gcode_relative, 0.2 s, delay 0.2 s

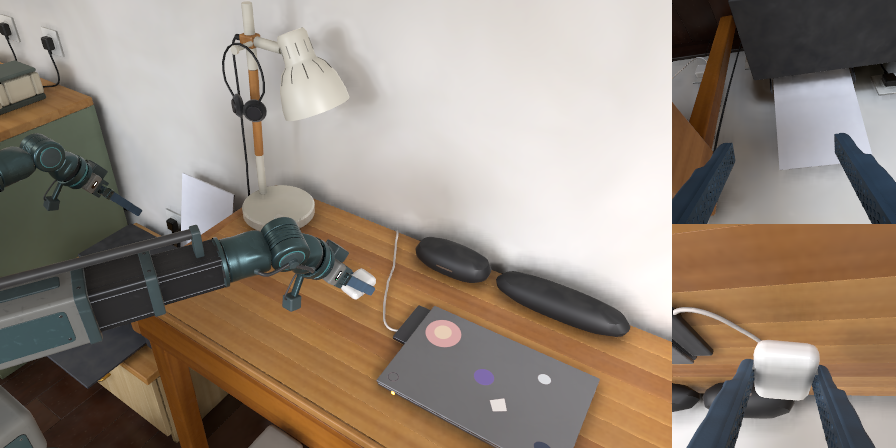R 681 -473 60, 66 -15 -74, 22 98 0, 45. L 609 138 41, 57 -3 -82, 5 100 0, 80. Camera 18 -905 773, 65 48 -59, 58 -81 -1

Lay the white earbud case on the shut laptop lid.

T1 G91 G1 X-5.3 Y-48.5 Z0.4 A0.4 B-0.2 C-3.1 S35.3
